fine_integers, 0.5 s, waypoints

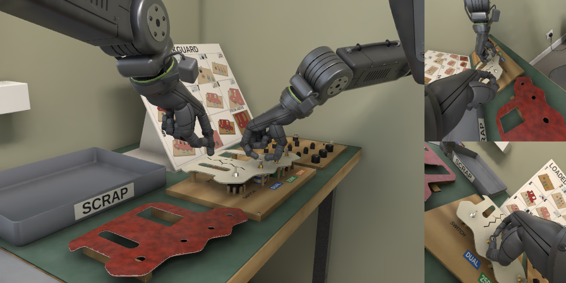R 439 -28 44, 4 3 -100, 88 47 5, 5, tips 15 26 90, 15 49 92, 6 37 57, -8 35 50, -18 34 46. L 384 178 104, -1 5 -100, -38 92 5, 0, tips 27 -66 80, 24 -92 102, 5 -33 54, -8 -32 50, -19 -32 46. Base. Camera -68 461 273, 78 -57 -26, -59 -81 1
43945,-2796,4417,16003,26803,675,479,1457,2563,9026,1507,4949,9199,558,3654,5654,-799,3473,5024,-1827,3354,4559,38403,17776,10383,6119,-30803,-840,0,2747,-6569,7981,2414,-9215,10235,460,-3331,5407,-834,-3191,4959,-1855,-3198,4588,0,0,0

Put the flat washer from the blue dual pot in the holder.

46311,-7134,6132,16910,26126,772,128,1462,2768,8914,1530,4563,9061,557,3652,5683,-800,3470,5069,-1815,3344,4578,38421,17767,10373,6117,-30802,-848,33,2747,-6584,7965,2418,-9233,10228,458,-3332,5398,-836,-3196,4946,-1843,-3164,4634,3,2,1
